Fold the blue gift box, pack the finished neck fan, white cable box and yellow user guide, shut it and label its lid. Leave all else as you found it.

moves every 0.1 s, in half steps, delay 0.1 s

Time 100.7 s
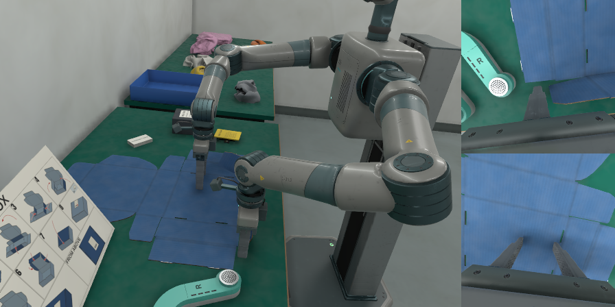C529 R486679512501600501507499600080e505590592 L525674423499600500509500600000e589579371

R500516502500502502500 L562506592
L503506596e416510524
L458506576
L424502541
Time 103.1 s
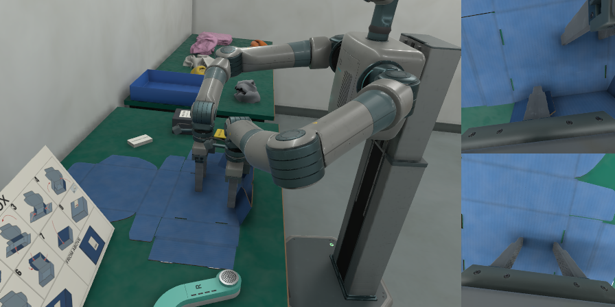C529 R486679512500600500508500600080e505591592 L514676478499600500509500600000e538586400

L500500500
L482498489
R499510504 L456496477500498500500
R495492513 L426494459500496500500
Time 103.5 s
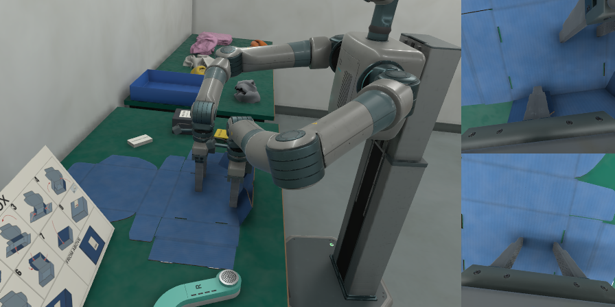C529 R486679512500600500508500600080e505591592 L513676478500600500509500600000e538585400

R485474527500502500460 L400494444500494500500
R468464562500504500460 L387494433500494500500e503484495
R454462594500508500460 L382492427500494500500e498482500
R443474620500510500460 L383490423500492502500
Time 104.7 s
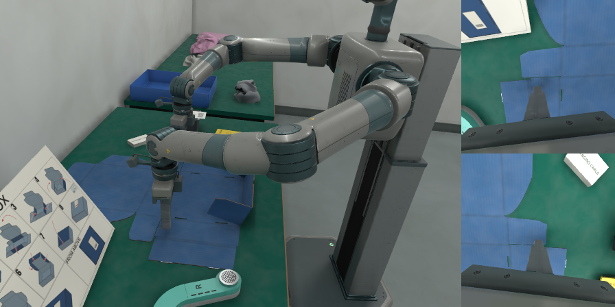C529 R463675557500600499521500598000e510587626 L462674444501600500498500600000e533583405

R481536543 L413524435500494502500
R493526519 L443534457
L469536476
L490526491497498503500
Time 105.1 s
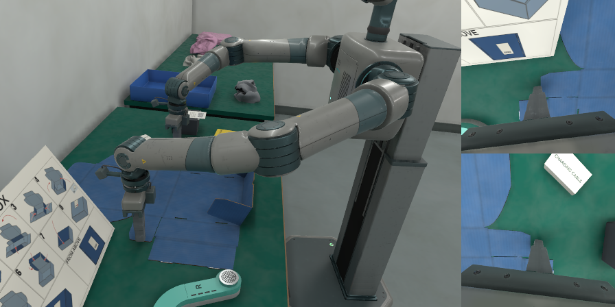C529 R459680564500600500522500598000e510589628 L449677434501600501495499600000e528587412

hold
hold
hold
R500502492 L502502509
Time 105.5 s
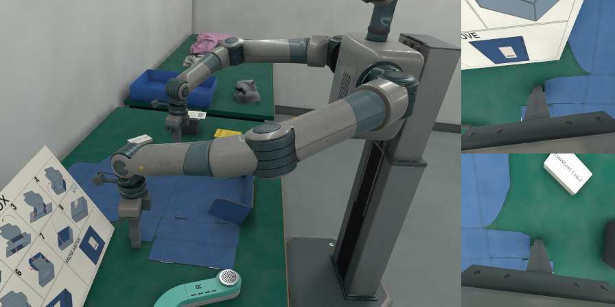C529 R459680564500600500522500598000e510589628 L448680433500600500495500600000e528588413

R500502482500502500500 L502502517
R499502473 L502502525
R499502469 L503502530
R499502477 L502502525
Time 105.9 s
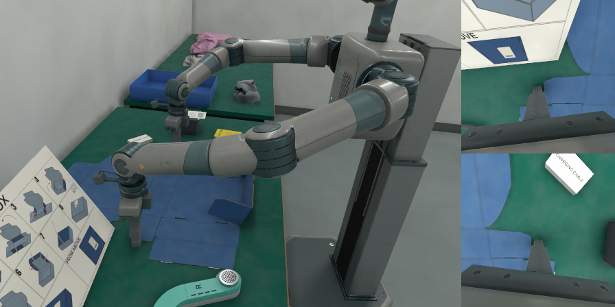C529 R459680562500600501523499597000e510589625 L448680435500600500495500600000e527588413

hold
R502500484 L501500519
R501496486 L501494519
R500480484 L503480519
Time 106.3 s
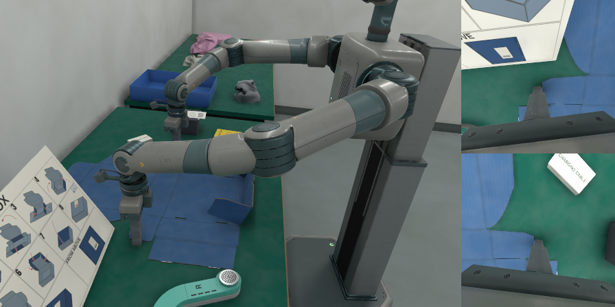C529 R459680561500600502523498597000e509589624 L448680435500600498495502600000e527588414

R500462482 L503462521
R500434473 L503434530
R501414463 L504416540
R500406449 L507408555e490452508
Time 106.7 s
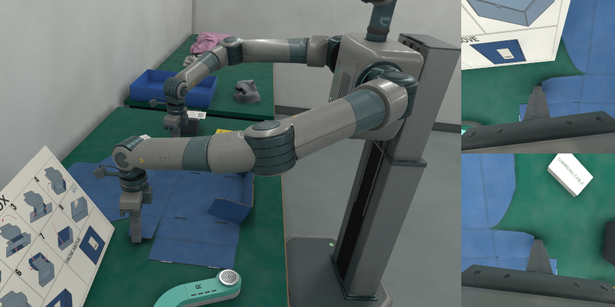C529 R458675560500600503523497597000e509585624 L448674436500600498495502600000e527584412

R499410436 L508412566e486452513
R497422421 L509424581e483460518
R496438410494500500500e484472432 L510440591
R495462398489500501500 L511464604509500498500e481492528
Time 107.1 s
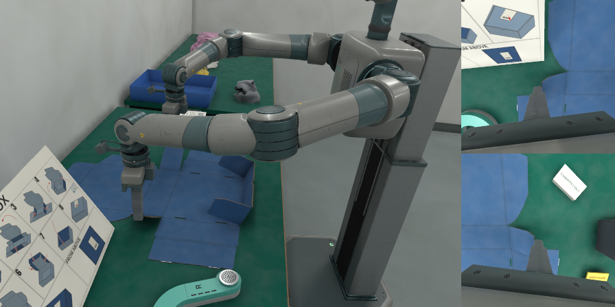C529 R458660552500600502523498597000e507578618 L449660444499600498495502600000e526576413

R495486389485500501500e489502429 L510486610513500497500e483506529
R494502393481500503500 L510502608519500499500e483520527
R495516398477500502500 L513516606523500498500
R495536404474500504500 L514536600527500499500
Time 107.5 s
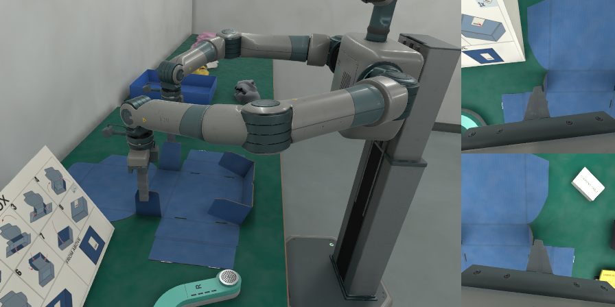C529 R456658536500600495523505597000e505579608 L450658460501600505495495600000e524577417

R495556414472500503500 L512556592527500499500
R495572431477500502500 L509574572523500498500
R497584448483500502500 L507584553
R500580467 L505580536
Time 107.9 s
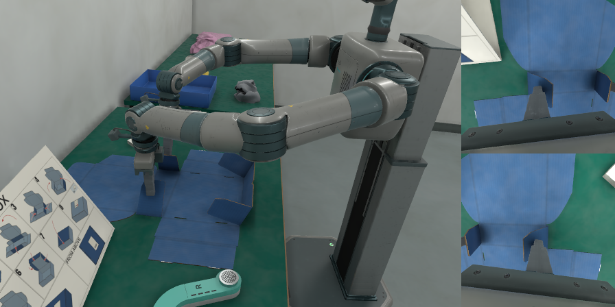C529 R455667523499598482523518596000e505588603 L451667474502598518495482598000e523585420

R500568484 L505568522504500501500
R501544494 L503544511
hold
hold
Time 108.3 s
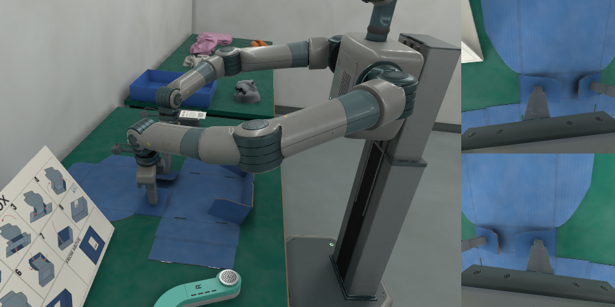C529 R455676519499598479523520595000e506593601 L451676477502598521495480598000e522591421

R503498503 L502498499
R508478510504498501500 L498482491496500499500e496486507
R517456516508496500500 L492460482494500500500e492472506
R536428513512494501500 L481430470489500501500e490454508
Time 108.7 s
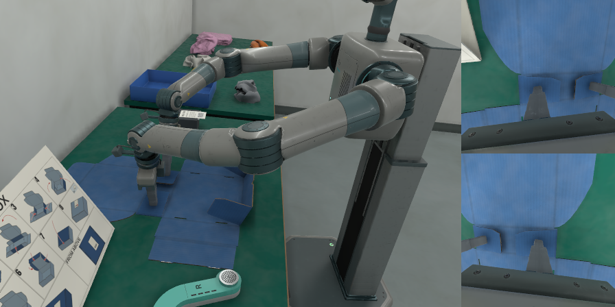C529 R455676520498598480522520595000e506592602 L451677477502598520495480598000e522589421

R559414502516492500500 L470410462485502502500e484446517
R582428475519490499500 L446410460479506503500e467448550
R599450450519490499540 L428420459475510502500e455454580
R608478430517492498540 L419442468475510502500
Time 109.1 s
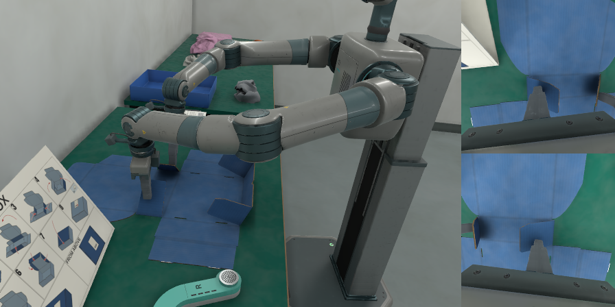C529 R464665519499599488518512598000e505583600 L446664471501599512497488599000e519581425

R609498420515492499540 L426458475477510502500
R608514414513492499540 L450476485
R607526411511492499540 L475484494489504503500
R605536411507492498530 L492492498
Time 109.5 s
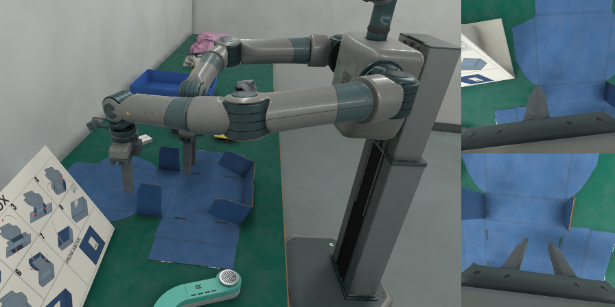C529 R480665507499600496514504599080e505582588 L435658467501600502501498600000e514578437

R598544411504492499500
R586542420504494499500
R570534435502494500500
R545522460
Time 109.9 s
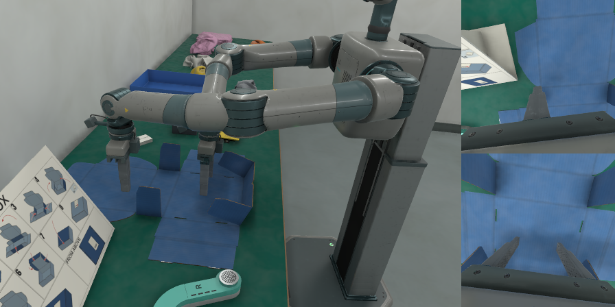C529 R495671493500600500510500599100e507586574 L434658466500600500502500600000e514578437

R526510480500498500500
hold
hold
hold
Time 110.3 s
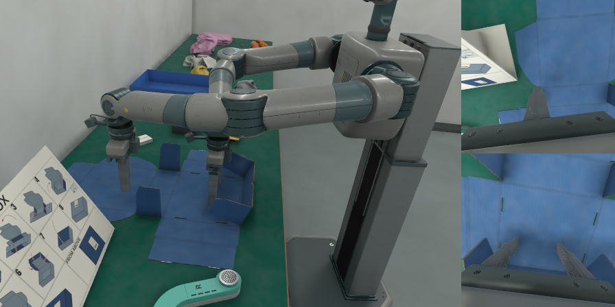C529 R499674489500600500509500600100e508587572 L434658467500600500502500600000e514578437

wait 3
L504498501
hold
hold
R501506502
R501514502 L506496501
R501526502 L515496499
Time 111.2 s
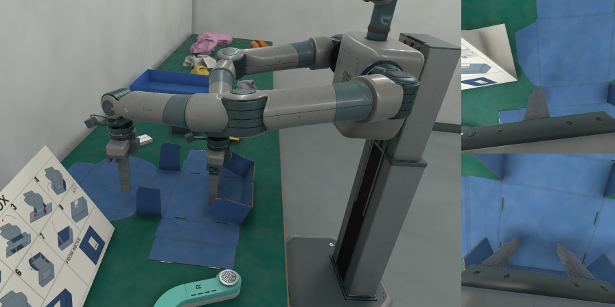C529 R499674489500600500509500600100e508588571 L434658466500600500502500600000e514578437

R501534502 L526496496
R503536503 L535496492
R503530503 L539494491
R501518502 L541488494
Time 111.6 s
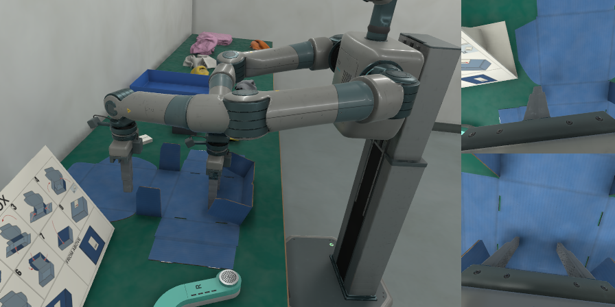C529 R499679489500600500509500600100e508591571 L437658465500600500502500600000e516577431

L542480498
L550474496
L561470497e525478450
L572472493e532476444
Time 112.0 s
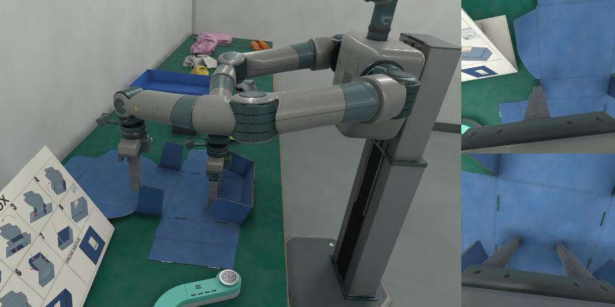C529 R499679489500600500509500600099e508591571 L443655465499600500502500600000e520575424

L582476494
L586488495
L588494495
L587504497501500496500
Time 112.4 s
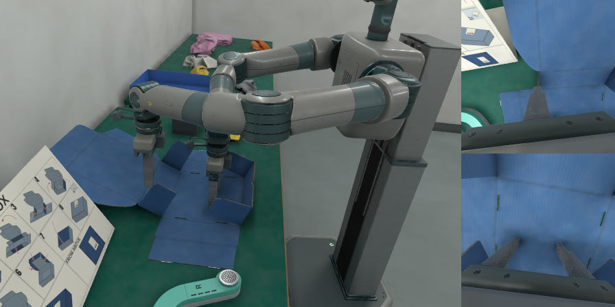C529 R499679489500600500509500600099e508591571 L455651464498600500502500600000e526571414

L585512497
L583522496
L581530496e530510462
L577538497
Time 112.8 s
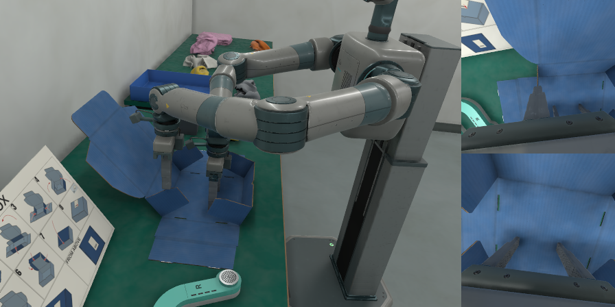C529 R499679489500600500509500600099e508591571 L467652463499600500502500600000e531572406

L573544498
L561546497
R501510504 L546542497
R500490506 L529532499
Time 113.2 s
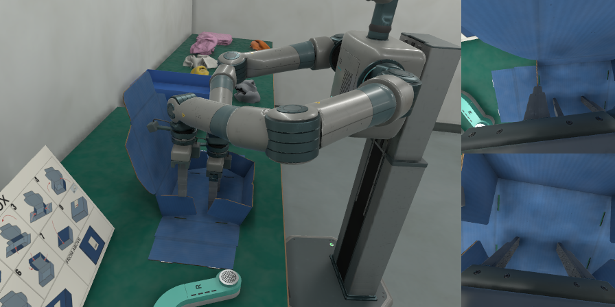C529 R499679489500600500509500600099e508591571 L478658462499600500502500600000e536574401

R501464513 L516522500
R500424518 L506518501
R498388526500500500460 L501516502
R496374542500500500460
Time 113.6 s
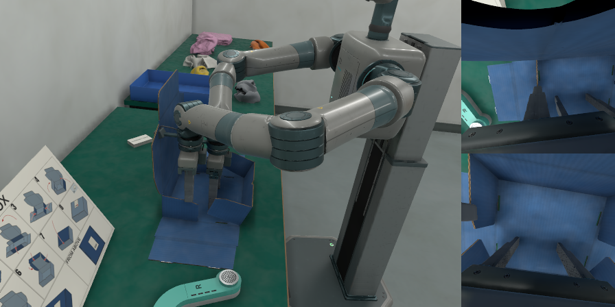C529 R499673491500600500509500600100e507585574 L481661462500600500502500600000e537575401

R493378560500500500460
R491406586500500500460
R489434611500500500460
R488464631500500498478
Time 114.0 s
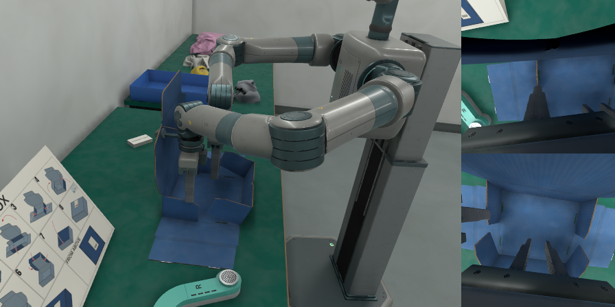C529 R498656500499600500509500600011e504575586 L481661462500600500502500600000e537576401

R486482639
R487494643
R487500643
R486512641
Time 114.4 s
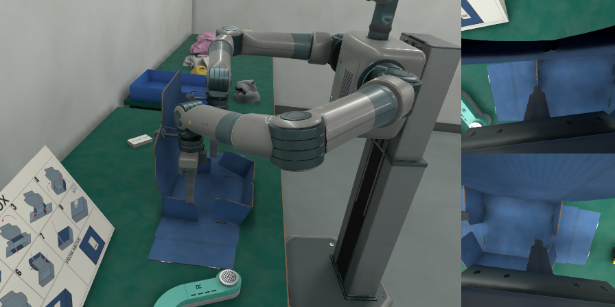C529 R496653521500600499509501600000e505573608 L481661462500600500502500600000e537576401

R484528632
R482562598
R480586557
R481582495
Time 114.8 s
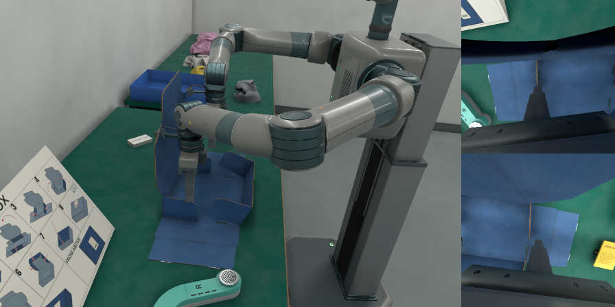C529 R493658540500600499509501600000e508577623 L481661462500600500502500600000e537576401

R483556444
R487528420
R492512424
R496504450
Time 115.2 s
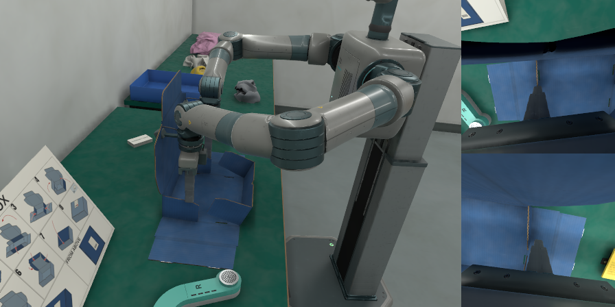C529 R490667533501600500509500600000e506583613 L481661462500600500502500600000e537576401

R498500475
R502502509500502502500e500492508
R503502544500506500500e505492538 Le497502505
R506502582500510500500
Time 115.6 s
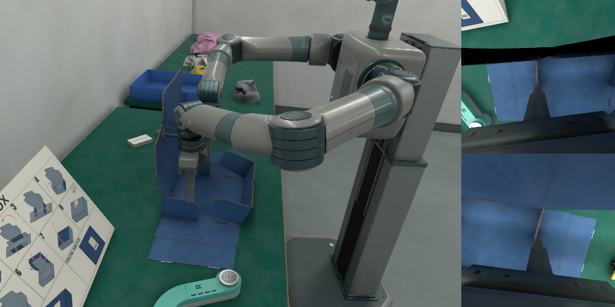C529 R490667529500600500509500600000e506582612 L481661462500600500502500600000e537576401

R510502608500514500500
R510504624500516500500
R513506631500516500500
R512506633500518500500
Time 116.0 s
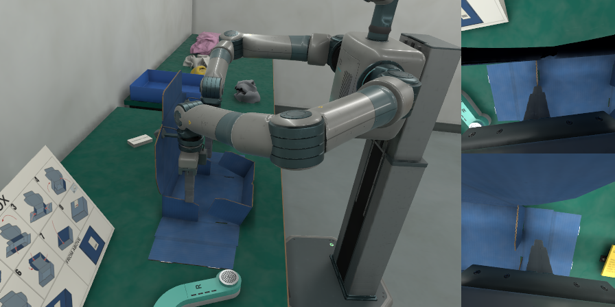C529 R491668545500600500516500599000e510581628 L481661462500600500502500600000e537575401

R514508633500518498500
R512512633500516498500
R512520627500516498500
R510540601
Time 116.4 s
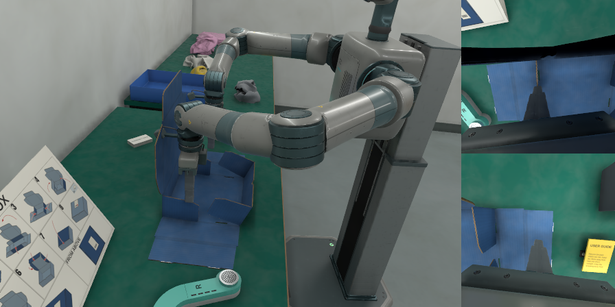C529 R493669565500600500525500597000e518582647 L481661462500600500502500600000e536575401

R507558570e531522549
R505562538e516528520
R501552519
R502534507
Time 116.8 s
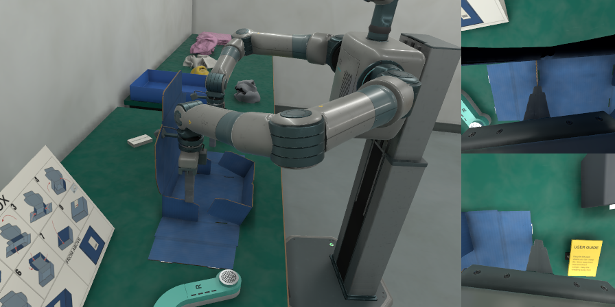C529 R494677577500600500529500596000e522586653 L481661462500600500502500600000e536575401

hold
hold
hold
R498502491 L496516501
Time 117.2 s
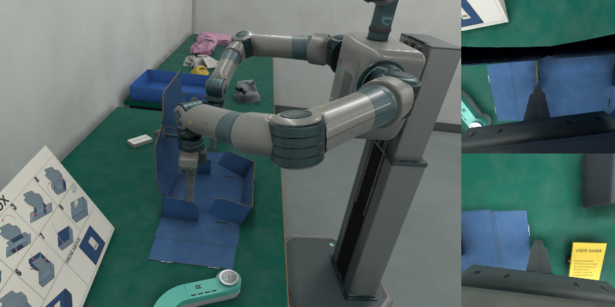C529 R494680577500600500529500596000e522587653 L481661462500600500502500600000e536575401

R496502483 L496518501
R496502476
R495502472
R497502479
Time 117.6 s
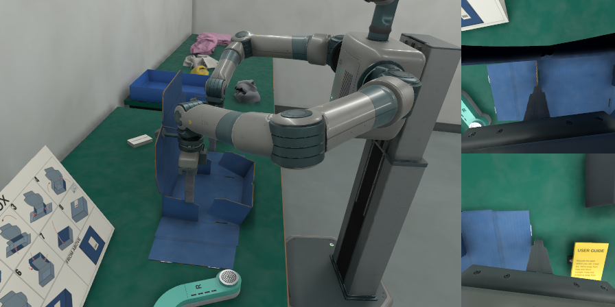C529 R494680575500600500529500596000e521587650 L481661462500600500502500600000e536575401

R498502485
R499500489
R499496489498500501500
R499480487496500501500
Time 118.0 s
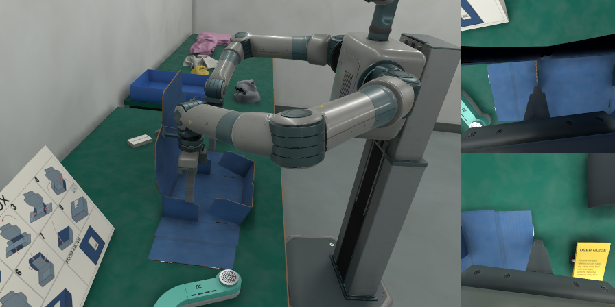C529 R494680574500600501529499596000e520587650 L481661462500600499502501600000e536575401

R498460485491500502500
R496438474483500502500
R495426464472500503500
R495426447464500503500
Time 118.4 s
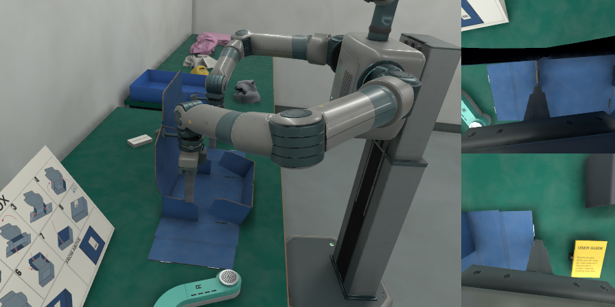C529 R494673573500600496529504596000e521584652 L481661462500600499502501600000e536575401

R493436430460500504500
R493454414466498504500e501500502
R491474403476496504500
R491498403487494503500
